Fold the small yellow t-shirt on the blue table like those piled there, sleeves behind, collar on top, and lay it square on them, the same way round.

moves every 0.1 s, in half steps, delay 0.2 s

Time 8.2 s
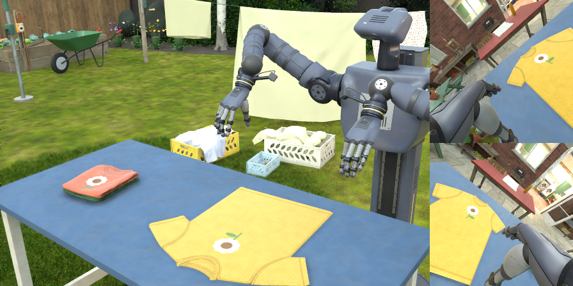C521 R514633629500600500433500426096t515488623i521606624m504606625r487607622l472604602e541572726 L592637555500600500568500574096t515512623i521394624m504394625r487393622l472396602e676610533

hold
R495500502500502500500
R484500509500508500500
R470498515500514500500
R459498520500518500500
R448498525500522500500
R435496531500528500500
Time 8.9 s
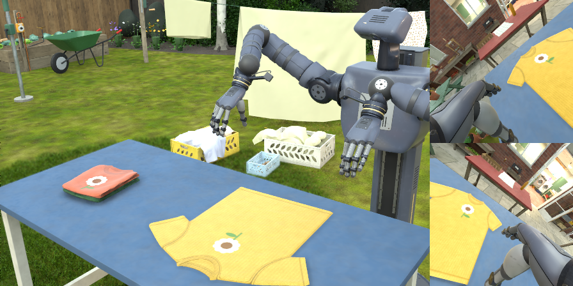C521 R509632631500600500427500431096t515488623i521606624m504606625r487607622l472604602e541572727 L592637555500600500568500574096t515512623i521394624m504394625r487393622l472396602e676610533

R428496534500530500500
R427498537501532502500
R427498537501532502500
R426496535501532502500
R426496535500532500500
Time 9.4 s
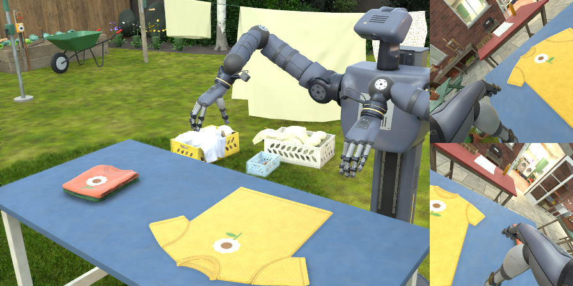C521 R491632640500600500411500454096t515488623i521606624m504606625r487607622l472604602e541573727 L592637555500600500568500574096t515512623i521394624m504394625r487393622l472396602e676610533

R426498535500532500500
R425498537501534502500
R425496537501534502500
R426496535500532500500
R426496535500532500500
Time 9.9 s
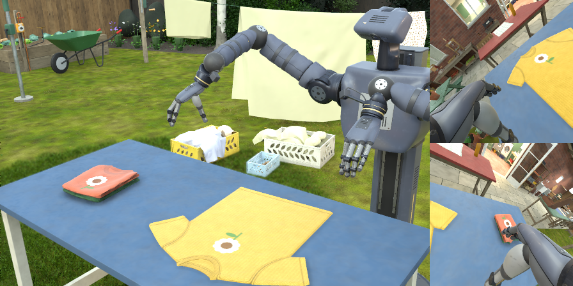C521 R470631650500600500401500483096t515488623i521606624m504606625r487607622l472604602e539572723 L592637555500600500568500574096t515512623i521394624m504394625r487393622l472396602e676610533

R426498535501532502500
R426498535501532502500
R428496536501532502500
R428496536501532502500
R435496531501528502500
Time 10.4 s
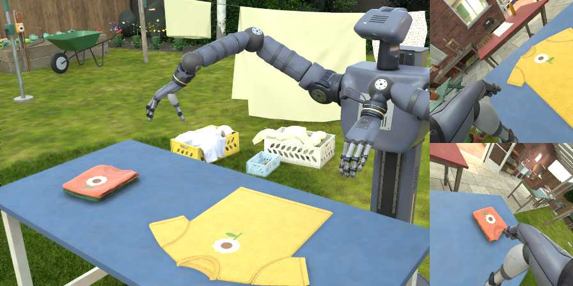C521 R450630660500600500401500514096t515488623i521606624m504606625r487607622l472604602e534572713 L592637555500600500568500574096t515512623i521394624m504394625r487393622l472396602e676610533

R444498527500524500500
R457498521500518500500
R470498515501514502500
R482498508501508502500
R493498503
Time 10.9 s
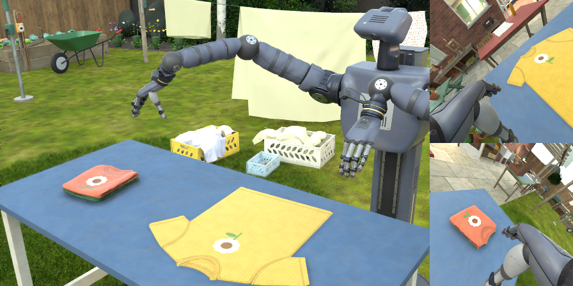C521 R434630667501600500407501536096t515488623i521606624m504606625r487607622l472604602e528577700 L592637555500600500568500574096t515512623i521394624m504394625r487393622l472396602e676610533

hold
hold
hold
B500500497
B500500490
B500500479
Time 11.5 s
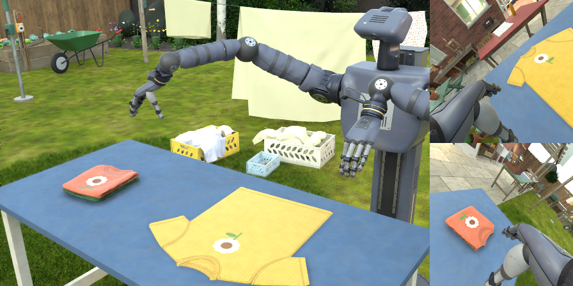C521 R433630668500600500408500538096t515488623i521606624m504606625r487607622l472604602e527579697 L592637555500600500568500574096t515512623i521394624m504394625r487393622l472396602e676610533

R500500504 B500500468
B500500458
L497498503 B500500450
R499500503 B500500443
R501500502 B500500436
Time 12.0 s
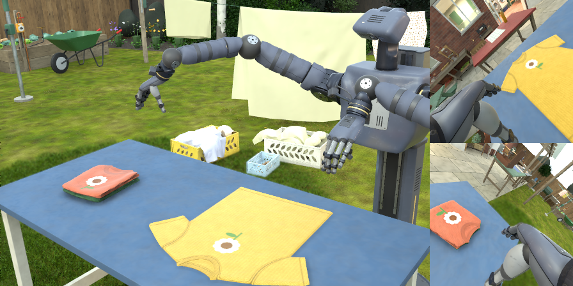C521 R434630693500600500412500548096t515488623i521606624m504606625r487607622l472604602e531579709 L580637562500600500575500566096t515512623i521394624m504394625r487393622l472396602e664610531

R502500504 L501500502 B500500430
B500500426
B500500423
B500500421
L500500500 B500500421
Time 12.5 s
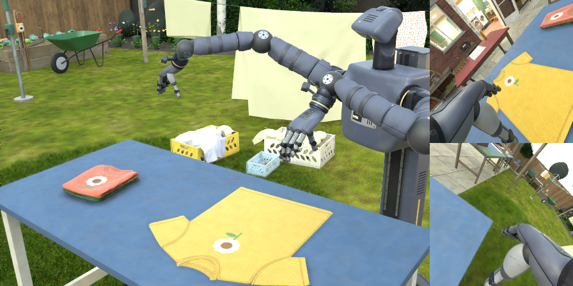C521 R449630749500600500428500569096t515488623i521606624m504606625r487607622l472604602e545579739 L556637585500600500590500544096t515512623i521394624m504394625r487393622l472396602e630610533

B500500422
B500500424
B500500428
B500500434
B500500440
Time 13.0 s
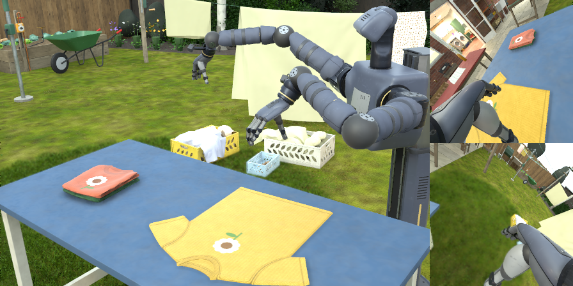C521 R482630805500600500451500587096t515488623i521606624m504606625r487607622l472604602e572579767 L536637618500600500599500516096t515512623i521394624m504394625r487393622l472396602e592610546

L501500497 B500500448
R498498496 B500500456
L501500497 B500500466
B500500475
R498500496 L500500496 B500500485
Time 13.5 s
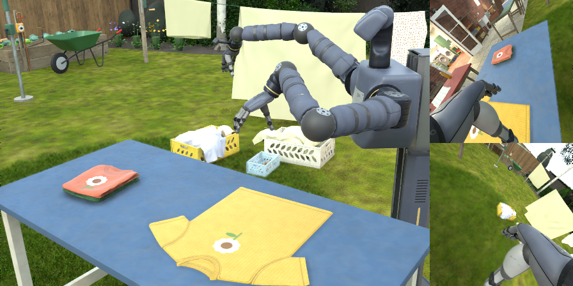C521 R514630837500600500470500595096t515488623i521606624m504606625r487607622l472604602e596579783 L529637642500600500600500496096t515512623i521394624m504394625r487393622l472396602e568610562

R496500495
hold
R499498498
hold
hold
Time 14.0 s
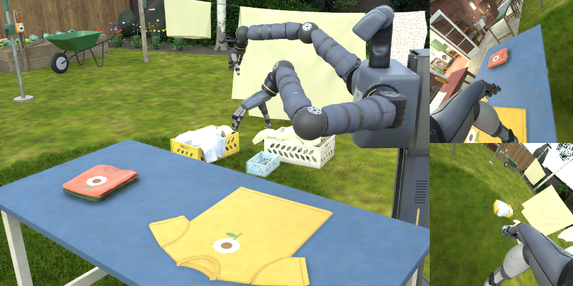C521 R520630842500600500473500596096t515488623i521606624m504606625r487607622l472604602e601579785 L528637647500600500600500492096t515512623i521394624m504394625r487393622l472396602e563610566

L497502493t500499500i500501500m500502500r500502500l500501501
L490506482498502501500t500490501i500510501m500510500r500510500l500507504
L483512472496506502500t500489501i500513501m500512500r500512500l500508504
L478514466496506502500t500485501i500514501m500512500r500512500l500508504
L472518456496506502500t500487500i500512500m500512500r500512500l501509504
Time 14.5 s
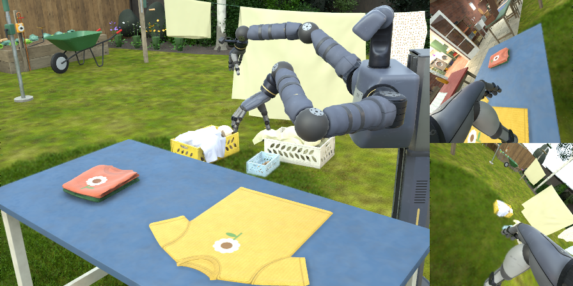C521 R520630842500600500473500596096t515488623i521606624m504606625r487607622l472604602e601579785 L527638644500600499600500491091t515506624i521401625m504400625r488399622l472399604e564610565

L469520448495508502500t500492500i500505500m500507500r500507500
L465524441493510503500t500488500i500506500r500507500l501508502
L461526436493510503500t500497500i500502500m500503500r500503500l500504501
L460528433495510502500t500490500i500505500m500503500r500504500l500504500
L458528433493512503500t501475496i500514499m500509499
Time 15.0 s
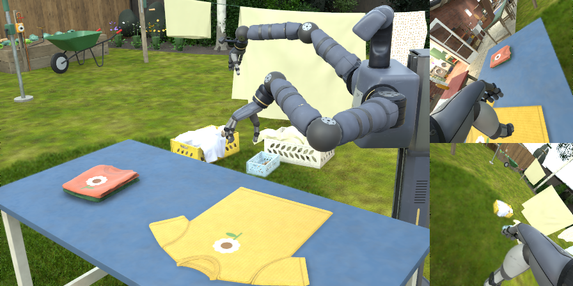C521 R520630842500600500473500596096t515488623i521606624m504606625r487607622l472604602e601579785 L518644630497600494599502483060t515489624i521415626m504412625r488414622l473412609e571614556

L457528432493512503500t500497500i500502500m500501500e533506470
L459528431493510503500t500509500i500497500m500501500
L460528433493510503500
L460528433493510503500
L458528433493510503500
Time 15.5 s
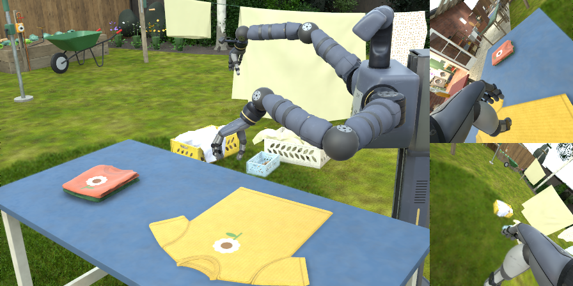C521 R520630842500600500473500596096t515488623i521606624m504606625r487607622l472604602e601579785 L507651611494599488596502473051t515484624i521419626m504417625r488416622l473415609e580618547

L458528433493512503500
L460528433493512503500
L459528431493510503500
L460528433493510503500
L460528433493512503500
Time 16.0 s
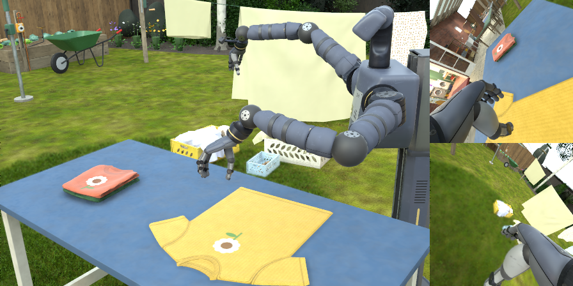C521 R520630842500600500473500596096t515488623i521606624m504606625r487607622l472604602e601579785 L495659592490598482593502462057t515489624i521417625m504417625r488417622l473415609e585621543

L458528433493512505500e500502500
L458528433493510505500
L460526433493510503500
L460528433493512503500
L460528433493512503500
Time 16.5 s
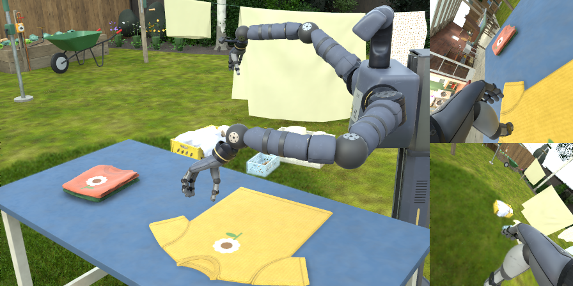C521 R520630842500600500473500596096t515488623i521606624m504606625r487607622l472604602e601579785 L483667574485596477588502453057t515489624i521417625m504417625r488417622l473415609e585622543

L460528434493510503500
L463524440493510503500
L468522446493508503500
L472518456493508503500
L477516462495506502500
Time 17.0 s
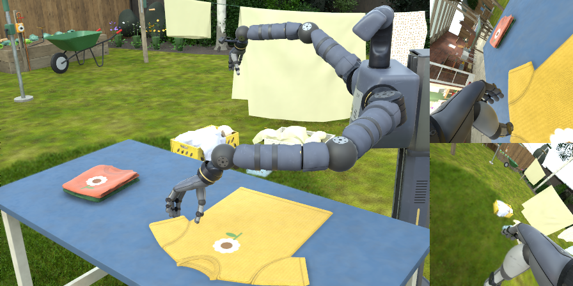C521 R520630842500600500473500596096t515488623i521606624m504606625r487607622l472604602e601579785 L472674556481594472583501444057t515489624i521417625m504417625r488417622l473415609e580626548

L483512472496504502500
L487508480496504502500
hold
hold
hold
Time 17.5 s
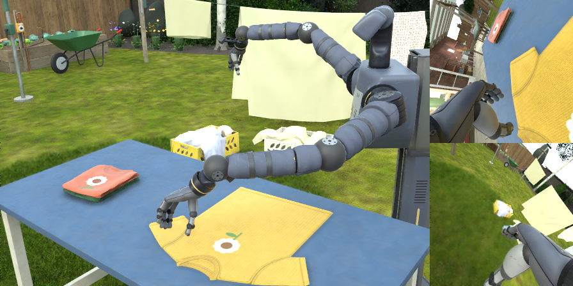C521 R520630842500600500473500596096t515488623i521606624m504606625r487607622l472604602e601579785 L467678548478593470580500440057t515489624i521417625m504417625r488417622l473415609e574628554

L501498497
hold
hold
L500500500
R506498504
R513498510499502503500
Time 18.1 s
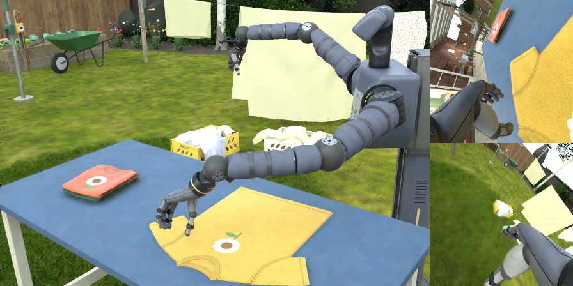C521 R520630842500600500473500596096t515488623i521606624m504606625r487607622l472604602e601579785 L467678547478593470580500440057t515489624i521417625m504417625r488417622l473415609e574628554

R519498513497504503500
R525500517495504504500
R531500521493504505500e527494512
R537502525493504505500e532494514
R542504525492504508500e538496518
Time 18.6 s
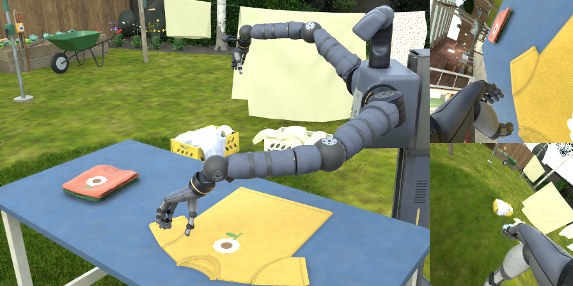C521 R525629845497600498476502597096t515488623i521606624m504606625r487607622l472604602e605579787 L467678547478593470580500440057t515489624i521417625m504417625r488417622l473415609e573628554

R546510526491506508500e544502520
R550516524489506509500e547506523
R551524521486506508500e551508521
R552530519482506510500e553514522
R551538512481506512500e557520525
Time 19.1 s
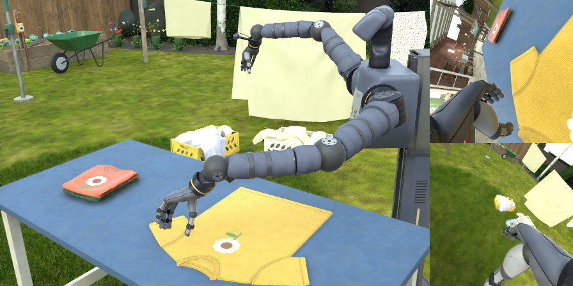C521 R537632851489599489480509598096t515488623i521606624m504606625r487607622l472604602e616578792 L467678547478593470580500440057t515489624i521417625m504417625r488417622l473415609e573628554

R547548503480504513500e559526524
R542558492478502514500e556530523
R534566483474502516500e553538522
R523572468472500517500e552550523
R512576453470498515500e546558521
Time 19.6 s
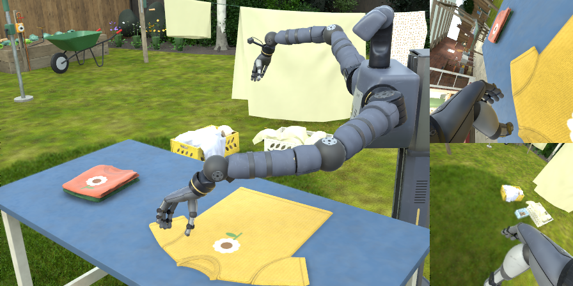C521 R549645852477593471482525595096t515488623i521606624m504606625r487607622l472604602e632584799 L467678547478593470580500440057t515489624i521417625m504417625r488417622l473415609e573628554

R499578437466496517500e537564519
R483576420465494520500e529568516
R470574402463490521500e521574513
R458568385461488519500e507578510
R446560371458490518500e492584508
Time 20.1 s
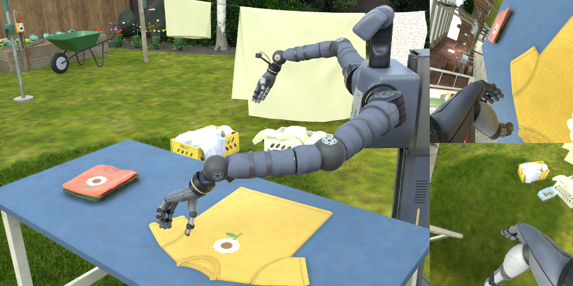C521 R548665834464574444472549582096t515488623i521606624m504606625r487607622l472604602e643600804 L467678547478593470580500440057t515489624i521417625m504417625r488417622l473415609e573628554

R435550356456490515500e477594503 L500500500
R429542343453490507500e459598496
R424532337452490499500e438594488
R425526339452488490500e422592477
R427516340458486484500e409582468
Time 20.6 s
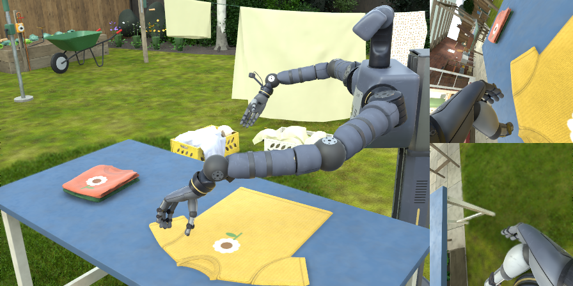C521 R531678794463539416458574553096t515488623i521606624m504606625r487607622l472604602e639625805 L467678548478593470580500440057t515489624i521417625m504417625r488417622l473415609e574628554

R433508337467484480500e404568459
R440500332475480478500e398554451
R448494326485474480500e392540443
R460490319497468484500e393526435
R474488315509462490500e394512428
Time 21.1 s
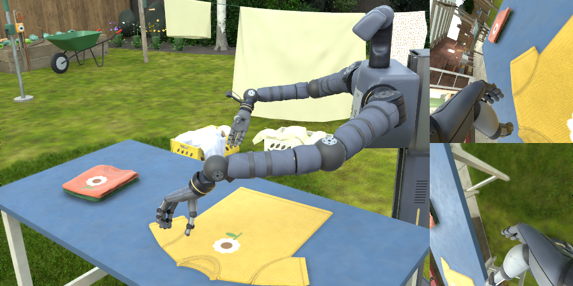C521 R513680747483514402467592519096t515488623i521606624m504606625r487607622l472604602e614645796 L467678547478593470580500440057t515489624i521417625m504417625r488417622l473415609e574628554

R488490318518458496500
R502492325528456503500
R515492334534454509500
R522492346538454516500
R526494360539456520500
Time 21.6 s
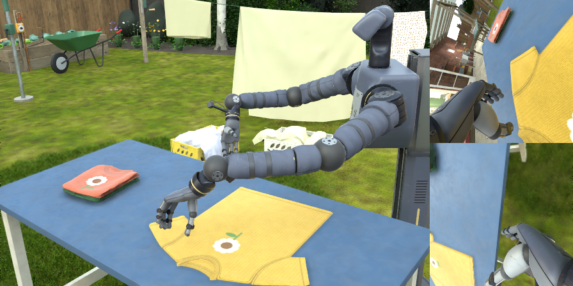C521 R511678698521529407464591520096t515488623i521606624m504606625r487607622l472604602e586648775 L467678547478593470580500440057t515489624i521417625m504417625r488417622l473415609e574628554

R530492373541458524500
R530490389541462528500e445454415
R526488401540464531500
R525486413538468531500
R525482422536470532500
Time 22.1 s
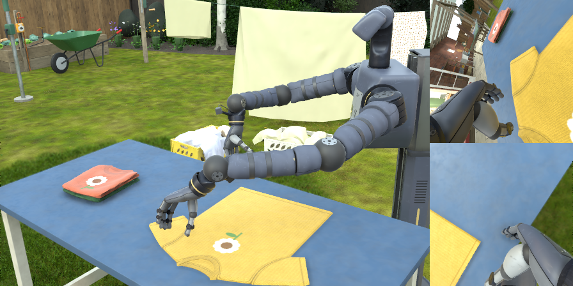C521 R519678664542567439436570532096t515488623i521606624m504606625r487607622l472604602e567639751 L467678547478593470580500440057t515489624i521417625m504417625r488417622l473415609e574628554

R522480431534472533500
R519480439530476533500
R518480446526480530500
R516480452524482529500
R515482459521484528500
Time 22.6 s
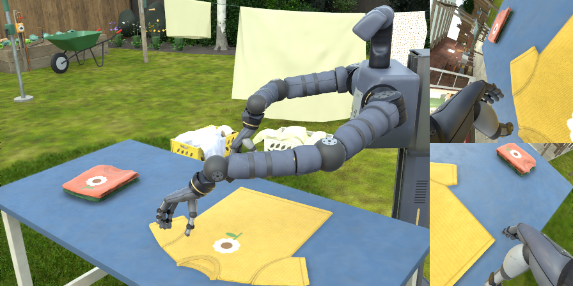C521 R524674646528593475411535529096t515488623i521606624m504606625r487607622l472604602e559627729 L467678547478593470580500440057t515489624i521417625m504417625r488417622l473415609e574628554

R514484463518486525500
R512484468516488521500
R508486474512490519500
R507488482509492516500
R507490486507494510500
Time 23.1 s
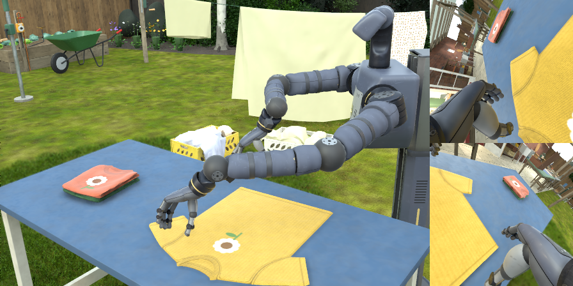C521 R527669636507600495402508521096t515488623i521606624m504606625r487607622l472604602e559620715 L467678547478593470580500440057t515489624i521417625m504417625r488417622l473415609e574628554

R505496491505496507500
hold
R500498500
hold
hold
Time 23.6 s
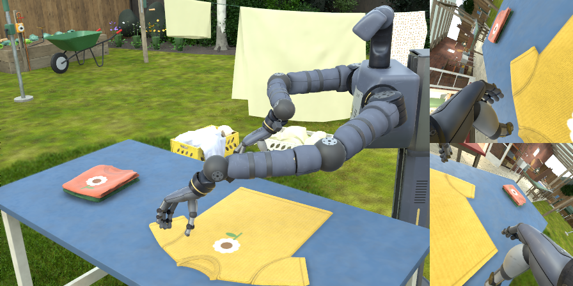C521 R528668633500600500401500517096t515488623i521606624m504606625r487607622l472604602e559617710 L467678547478593470580500440057t515489624i521417625m504417625r488417622l473415609e574628554

hold
R500506500t500507501i500493501m500492500r500493500l500495503 L500504500
R501516497t500512501i500488501m500488500r500488500l500491505 L500508500
R500524496t500512501i500487501m500488500r500488500e501504497 L499514498501500502500
R499532494t500512500i500488500m500488500r500488500l501490504e502512495 L499516498
R501534493501500502500t500512500i500489500m500488500r500488500l501490503e503528497 L499520498503500501500
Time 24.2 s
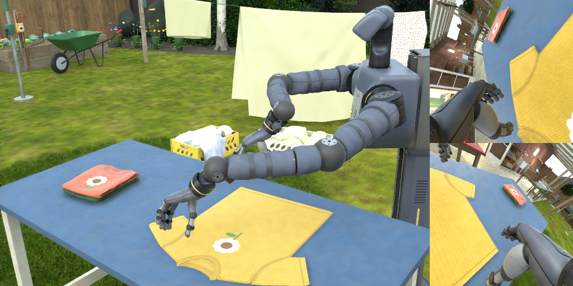C521 R527669633500600500401500517090t515494624i521598626m504600625r488600622l472600605e559618710 L467679547478593470580500440057t515489624i521417625m504417625r488417622l473415609e573629554

R502536495t500506500i500498500m500499500r500494500l501494502e504542494 L497520499
R502538495t501522499i500490500m500494500r500495500l500495501e505540496 L497522499501500502500
R499536494t500503500i500499500m500499500 L497518499
R499536494t501518498i500489499m500492499e507534495 L499520498501500502500
R501536493499500503500t499492500i500502500m500498500e508542494 L498520496
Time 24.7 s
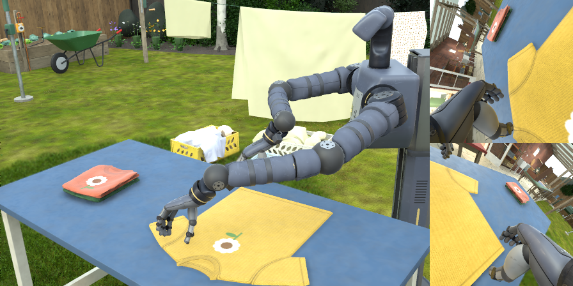C521 R527679632500600500401500517061t515511625i521585626m504588625r488586622l473588609e560626708 L466684547476593471580502440057t515489624i521417625m504417625r488417622l473415609e573631555

R502536495i500502500e508538494 L499520498501500502500
R500534496e508534494 L499520498501500502500
R500526496e508532494 L499516498
R500518496e507526497 L498510501501500502500
R500512500e505516496 L500506500
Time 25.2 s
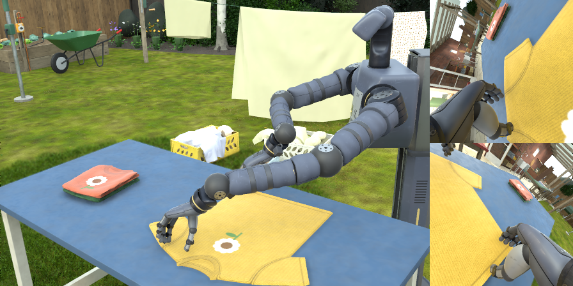C521 R527688630498600500401498517056t515512624i521583626m504583625r488584622l473586610e562635707 L466690546475593472580504440057t515489624i521417625m504417625r488417622l473415609e572634557

R500510500 L500508500
R500508500 L500508500
R502508499 L500510500
R501508502 L500508500
R501508502 L501508502
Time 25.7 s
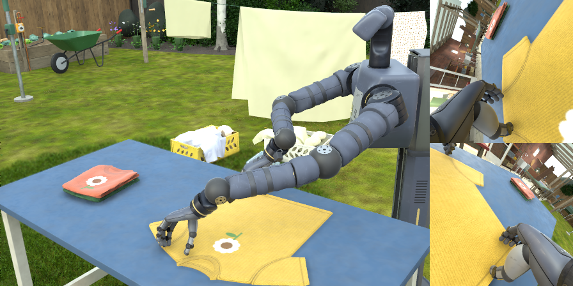C521 R527692630498600500401498517057t514511624i521583626m504583625r488584622l473586610e564639706 L465692546474593472580504440057t515489624i521417625m504417625r488417622l473415609e572636558

R500506500
R500502500 L500502500
hold
Rt501500500
Rt501502500i500499500m500498500r500498500 Lt500498500i500501500m500502500r500502500l500502500
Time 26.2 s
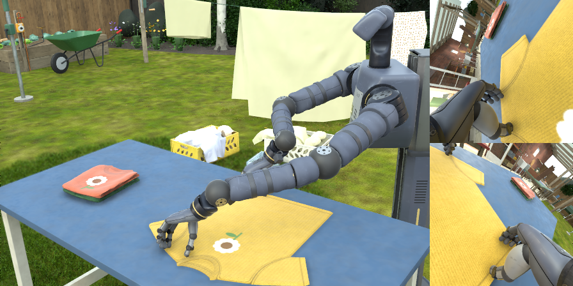C521 R527694630498600500401498517057t514511624i521583626m504583625r488584622l473586610e564640706 L465694546474592472580504441057t515489624i521417625m504417625r488417622l473415609e572636558

R500502500t500505500i500495500m500495500r500495500l500496500 Lt500494500i500505500m500505500r500505500l500505500
L500502500
Rt500505500i500495500m500495500r500495500 Li500505500m500505500r500505500l500505500
Rt500504500i500495500m500495500r500495500l500497500 Lt501496500i500505500m500505500r500505500l500505500
Rt500504500i500495500m500495500r500495500l500497500 Lt501496500i500505500m500505500r500505500l500505500
Rt500504500i500495500m500495500r500495500l500497500 Li500505500m500505500r500505500l500505500
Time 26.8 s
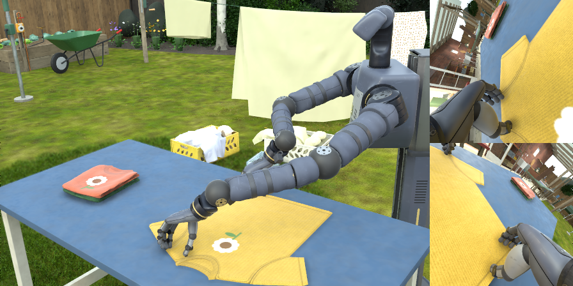C521 R527694630498600500401499517050t515514624i521579626m504578625r488579622l473582610e564640706 L465694546474592472580504440048t514485624i521421626m504422625r488421622l473420609e572636558

Rt500504500i500494500m500495500r500495500l500497500 Lt500496500i500506500m500505500r500505500l500505500
Rt500505500i500494500m500495500r500495500l500497500 Lt500496500i500506500m500505500r500505500l500505500
Rt500505500i500494500m500495500r500495500l500497500 Lt500496500i500506500m500505500r500505500l500505500
Rt500505500i500494500m500495500r500495500l500496500 Lt500496500i500506500m500505500r500505500l500505500
Rt500505500i500494500m500495500r500495500 Lt500496500i501506500m500505500r500505500l500505500
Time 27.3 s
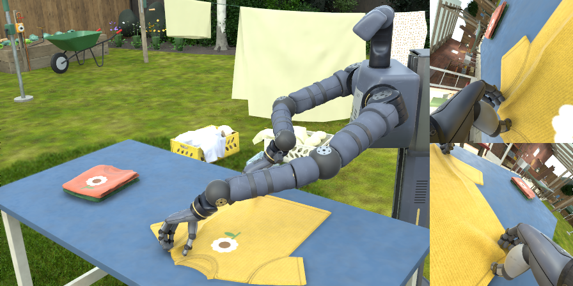C521 R528694630498600500401499517038t515518624i521571626m504571626r488571622l472577610e564640706 L465694546474592472580505440037t515481624i521428626m504430625r488429622l473428609e572636558

Rt500505500i500493500m500494500r500495500l500496500 Lt500495500i501506500m500505500r500505500l500505500
Rt500506500i500493500m500494500r500495500l500496500 Lt500495500i500507500m500505500r500505500l500505500
Rt500506500i500493500m500494500r500495500l500496500 Lt500495500i500507500m500505500r500505500l500505500
Rt500506500i500492500m500494500r500495500l500495500 Lt500495500i500507499m500505500r500505500l500505500
Rt500506499i500492499m500494499r500495500l500495500 Lt500495500i500508499m500505500r500505500l500505500
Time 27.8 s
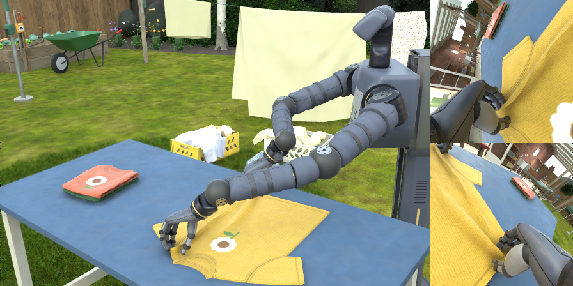C521 R527694630498600500401498517024t515523625i521562626m504563626r488564622l472571610e564640706 L465693546474592472580505440024t515475624i521435626m504438625r488437622l473436609e572636558

R500504500t500506500i500492499m500494500r500495500l500494500 Lt500495500i500507500m500505500r500505500l500505500
Rt500506500i500492499m500494500r500494500l500494500 Lt500495500i500505500m500505500r500505500l500505500
Rt500505500i500493499m500495500r500494500l500494500 Lt500495500i500506500m500505500r500505500l500505500
Rt500507499m500494499r500494500l500494500 Lt500494500i500507499m500505500r500505500l500505500
Rt500507500m500494500r500494500l500494500 Lt500494500i500507499m500505500r500506500l500505500
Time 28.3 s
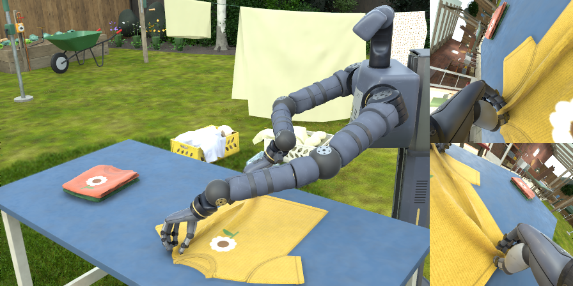C521 R528694630498600500401498517008t515531625i521552626m504555626r488556622l472563610e564640706 L465693546474592472580505440008t515468624i521445626m504445625r488445622l472444609e572636558

Rt500507499m500494499r500495500l501494500 Lt500494500i500506498m500506500r500505500l500504500
Rt501514496i499492497m500497498l501491500 Lt500492499i500503499
Rt504532486i497483492m501492495 Lt501483495i499509497m500505497
Rt507546473i496475486m501488492 Lt504466484i497519491m501510493
Rt507547471i495474485m501487492 Lt507452472i496528485m502515491
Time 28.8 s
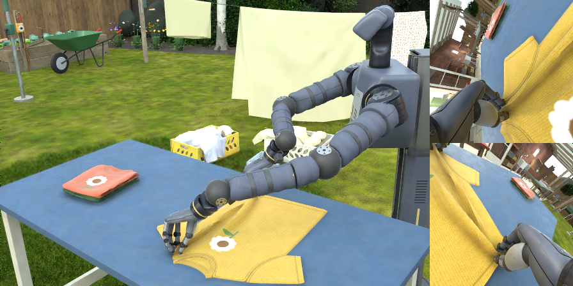C521 R528693629498600500401498517000t515534625i522549625m504549626r488547622l472554610e564640706 L465693546474592472580505440001t515466626i521449626m504450627r488452622l472450609e572636558

Rt507546472 Lt507452470i496529484m502516491
Rm501487493
L499506498500500500500
L499506498
Lt507453471i496529484
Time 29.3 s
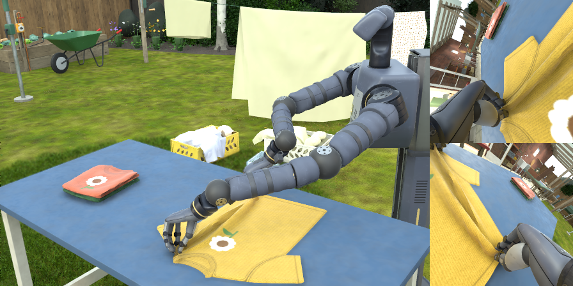C521 R528694629498600500401498517000t515537624i522549625m504549625r488547622l473549610e564640706 L465693546474592472580505440000t515463625i522449626m503451626r488453622l472451609e572636558

L499506498501500502500
hold
Lt507452471
L499506498502500499500
L499506498503500501500
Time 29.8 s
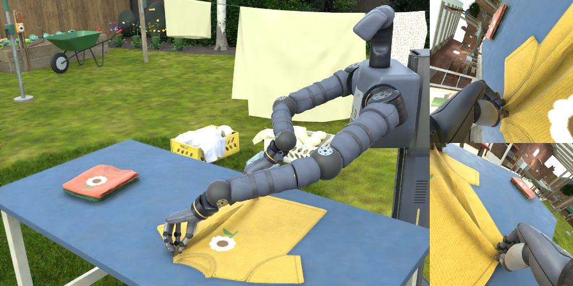C521 R528694629498600500401498517000t515537624i522549625m504549625r488547622l473549610e564640706 L465693546473592473580506441000t515463625i522449626m503451626r488453622l472451609e572637558

Lm503516491
L499506498501500502500
L499506498501500502500
L501506497501500502500
L501506497501500502500
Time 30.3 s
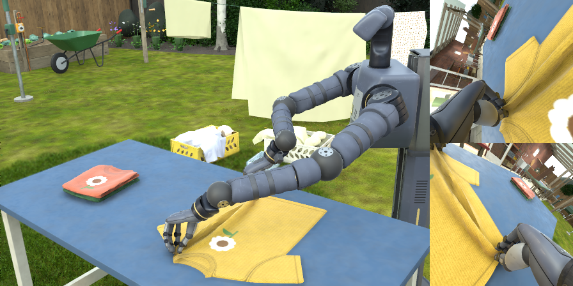C521 R528694630498600500401498517000t515537624i522549625m504549625r488547622l473549610e564640706 L465693546471592475580508441000t516463625i522449626m503451626r488453622l472451609e573637557

L499506498501500502500
L499506498501500502500
hold
hold
hold
